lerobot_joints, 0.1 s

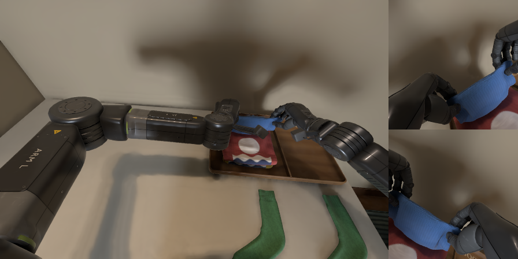R joints 43 59 -41 112 33 -39 49, 574 -207 930, 46 26 -85, 86 12 50, 4, tips 17 42 122, 21 61 126, 4 60 125, -13 54 122, -28 55 109. L joints 88 14 -96 100 14 -70 97, 570 -60 930, 45 -25 -86, -87 10 -49, 4, tips 17 -40 123, 22 -59 126, 4 -58 126, -13 -52 122, -28 -53 109. Torso joints 242. Base. Head 6 41. Camera 120 47 1334, 69 5 -73, 10 -100 2
{"right_j1.pos": 42.7, "right_j2.pos": 58.5, "right_j3.pos": -41.0, "right_j4.pos": 112.5, "right_j5.pos": 33.0, "right_j6.pos": -38.8, "right_j7.pos": 49.2, "right_grip.pos": 4, "right_thumb_x.pos": 17.4, "right_thumb_y.pos": 41.8, "right_thumb_z.pos": 121.9, "right_index_x.pos": 21.3, "right_index_y.pos": 61.3, "right_index_z.pos": 126.2, "right_middle_x.pos": 3.7, "right_middle_y.pos": 59.7, "right_middle_z.pos": 125.5, "right_ring_x.pos": -12.6, "right_ring_y.pos": 53.9, "right_ring_z.pos": 121.9, "right_little_x.pos": -27.7, "right_little_y.pos": 54.7, "right_little_z.pos": 109.3, "left_j1.pos": 87.9, "left_j2.pos": 13.9, "left_j3.pos": -96.0, "left_j4.pos": 99.7, "left_j5.pos": 14.3, "left_j6.pos": -69.8, "left_j7.pos": 97.3, "left_grip.pos": 4, "left_thumb_x.pos": 17.1, "left_thumb_y.pos": -39.8, "left_thumb_z.pos": 123.3, "left_index_x.pos": 21.7, "left_index_y.pos": -59.5, "left_index_z.pos": 126.0, "left_middle_x.pos": 4.3, "left_middle_y.pos": -58.1, "left_middle_z.pos": 125.9, "left_ring_x.pos": -13.0, "left_ring_y.pos": -52.3, "left_ring_z.pos": 121.7, "left_little_x.pos": -27.9, "left_little_y.pos": -53.2, "left_little_z.pos": 109.4, "t1.pos": 242.0, "forward.pos": 0.0, "left.pos": 0.0, "turn_left.pos": 0.0, "pan.pos": 5.6, "tilt.pos": 41.4}

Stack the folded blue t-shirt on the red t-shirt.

{"right_j1.pos": 38.5, "right_j2.pos": 59.8, "right_j3.pos": -39.9, "right_j4.pos": 114.8, "right_j5.pos": 29.4, "right_j6.pos": -37.6, "right_j7.pos": 52.0, "right_grip.pos": 0, "right_thumb_x.pos": 18.0, "right_thumb_y.pos": 59.4, "right_thumb_z.pos": 114.0, "right_index_x.pos": 20.2, "right_index_y.pos": 44.2, "right_index_z.pos": 120.0, "right_middle_x.pos": 4.4, "right_middle_y.pos": 52.3, "right_middle_z.pos": 121.9, "right_ring_x.pos": -12.5, "right_ring_y.pos": 53.2, "right_ring_z.pos": 121.6, "right_little_x.pos": -27.7, "right_little_y.pos": 54.7, "right_little_z.pos": 109.3, "left_j1.pos": 86.0, "left_j2.pos": 14.2, "left_j3.pos": -96.8, "left_j4.pos": 102.0, "left_j5.pos": 11.9, "left_j6.pos": -71.9, "left_j7.pos": 98.7, "left_grip.pos": 0, "left_thumb_x.pos": 16.0, "left_thumb_y.pos": -48.8, "left_thumb_z.pos": 120.0, "left_index_x.pos": 20.9, "left_index_y.pos": -50.6, "left_index_z.pos": 123.1, "left_middle_x.pos": 4.5, "left_middle_y.pos": -53.2, "left_middle_z.pos": 123.6, "left_ring_x.pos": -12.8, "left_ring_y.pos": -52.4, "left_ring_z.pos": 121.4, "left_little_x.pos": -27.9, "left_little_y.pos": -53.2, "left_little_z.pos": 109.4, "t1.pos": 242.1, "forward.pos": 0.0, "left.pos": 0.1, "turn_left.pos": 0.0, "pan.pos": 5.7, "tilt.pos": 41.4}
